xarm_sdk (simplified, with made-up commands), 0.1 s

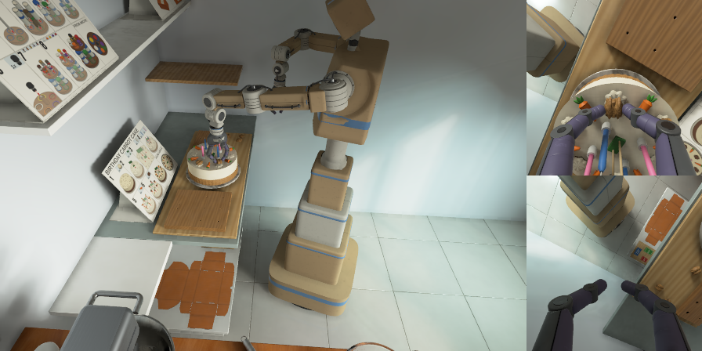R 359 -177 1064, 0 1 -100, 72 69 1, 19, tips 0 -18 146, 0 17 146. L 504 252 991, 0 0 -100, 67 74 0, 22, tips 0 19 146, 0 -20 147. Base. Camera -101 1362 1893, 26 -74 -62, -94 -35 3
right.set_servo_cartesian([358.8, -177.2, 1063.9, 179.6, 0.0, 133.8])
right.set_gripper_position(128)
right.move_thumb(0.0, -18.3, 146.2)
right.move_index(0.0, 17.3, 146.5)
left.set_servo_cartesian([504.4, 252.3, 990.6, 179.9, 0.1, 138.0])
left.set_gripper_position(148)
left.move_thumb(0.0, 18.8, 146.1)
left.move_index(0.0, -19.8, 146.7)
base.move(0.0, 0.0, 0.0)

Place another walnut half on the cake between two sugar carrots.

right.set_servo_cartesian([358.7, -177.3, 1063.9, 179.6, 0.0, 133.8])
right.set_gripper_position(130)
right.move_index(0.0, 17.3, 146.4)
left.set_servo_cartesian([505.0, 254.3, 987.2, 179.9, 0.0, 138.0])
left.set_gripper_position(46)
left.move_thumb(0.0, 15.2, 145.1)
left.move_index(0.0, -15.4, 145.5)
